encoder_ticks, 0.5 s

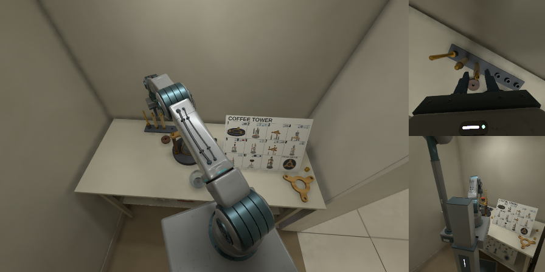R joints -12 69 -5 49 6 54 -2, 774 129 154, 13 2 -99, 16 -99 0, 36. Torso joints 597. Base. Head -19 52. Camera -5 125 861, 58 -21 -79, -33 -94 0
1909,2836,1991,2603,2111,2667,2030,36,597,0,0,2048,1828,2637

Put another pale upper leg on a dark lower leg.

1911,2889,1994,2594,2114,2616,2034,36,597,0,0,2048,1828,2637
